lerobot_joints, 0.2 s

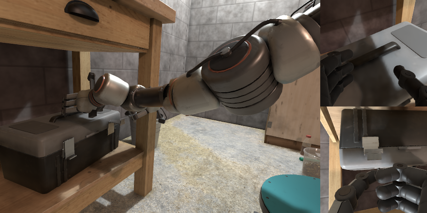R joints 45 17 -83 77 -15 -54 -3, 731 -49 200, 86 9 -50, -11 99 0, 0, tips 0 0 145, 23 11 109, 0 11 108, -23 11 109. L joints 48 5 -55 46 14 -15 105, 867 77 222, 82 -38 -42, -50 -84 -22, 66, tips 0 42 145, 23 -41 147, 0 -41 147, -23 -41 147. Torso joints 350. Base. Camera 385 602 389, 30 -93 -21, -94 -32 6
{"right_j1.pos": 45.3, "right_j2.pos": 16.9, "right_j3.pos": -82.6, "right_j4.pos": 76.8, "right_j5.pos": -14.6, "right_j6.pos": -53.6, "right_j7.pos": -2.6, "right_grip.pos": 0, "right_thumb_x.pos": 0.0, "right_thumb_y.pos": -0.2, "right_thumb_z.pos": 145.2, "right_index_x.pos": 23.0, "right_index_y.pos": 11.4, "right_index_z.pos": 108.7, "right_middle_x.pos": 0.0, "right_middle_y.pos": 11.5, "right_middle_z.pos": 108.4, "right_ring_x.pos": -23.0, "right_ring_y.pos": 11.4, "right_ring_z.pos": 108.7, "left_j1.pos": 47.5, "left_j2.pos": 5.3, "left_j3.pos": -54.8, "left_j4.pos": 45.6, "left_j5.pos": 14.2, "left_j6.pos": -15.1, "left_j7.pos": 105.0, "left_grip.pos": 52, "left_thumb_x.pos": 0.0, "left_thumb_y.pos": 42.5, "left_thumb_z.pos": 145.1, "left_index_x.pos": 23.0, "left_index_y.pos": -40.9, "left_index_z.pos": 146.7, "left_middle_x.pos": 0.0, "left_middle_y.pos": -40.9, "left_middle_z.pos": 146.7, "left_ring_x.pos": -23.0, "left_ring_y.pos": -40.9, "left_ring_z.pos": 146.7, "t1.pos": 349.7, "forward.pos": 0.0, "left.pos": 0.0, "turn_left.pos": 0.0}

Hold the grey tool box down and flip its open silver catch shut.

{"right_j1.pos": 46.0, "right_j2.pos": 15.6, "right_j3.pos": -82.4, "right_j4.pos": 73.7, "right_j5.pos": -14.2, "right_j6.pos": -51.8, "right_j7.pos": -2.7, "right_grip.pos": 0, "right_thumb_x.pos": 0.0, "right_thumb_y.pos": -0.1, "right_thumb_z.pos": 145.2, "right_index_x.pos": 23.0, "right_index_y.pos": 11.5, "right_index_z.pos": 108.6, "right_middle_x.pos": 0.0, "right_middle_y.pos": 11.5, "right_middle_z.pos": 108.7, "right_ring_x.pos": -23.0, "right_ring_y.pos": 11.5, "right_ring_z.pos": 108.6, "left_j1.pos": 47.3, "left_j2.pos": 4.1, "left_j3.pos": -54.4, "left_j4.pos": 42.4, "left_j5.pos": 14.1, "left_j6.pos": -12.7, "left_j7.pos": 104.1, "left_grip.pos": 52, "left_thumb_x.pos": 0.0, "left_thumb_y.pos": 42.8, "left_thumb_z.pos": 145.4, "left_index_x.pos": 23.0, "left_index_y.pos": -41.1, "left_index_z.pos": 146.8, "left_middle_x.pos": 0.0, "left_middle_y.pos": -41.1, "left_middle_z.pos": 146.8, "left_ring_x.pos": -23.0, "left_ring_y.pos": -41.1, "left_ring_z.pos": 146.8, "t1.pos": 349.7, "forward.pos": -0.2, "left.pos": 0.0, "turn_left.pos": 0.0}
